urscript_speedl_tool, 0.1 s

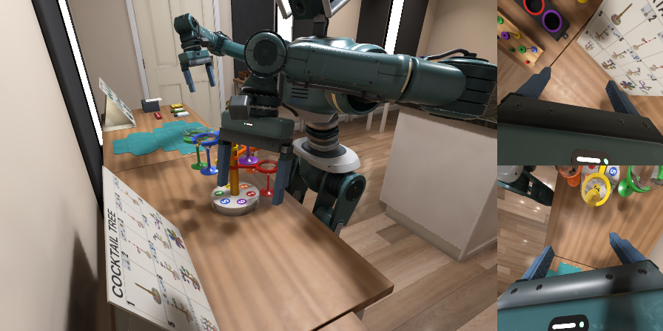R -173 200 1042, 22 97 -14, -56 0 -83, 100. L -6 245 398, -14 96 -22, -83 0 55, 100. Base. Camera 566, -1 46 89, 100 2 0

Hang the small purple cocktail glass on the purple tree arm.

halt
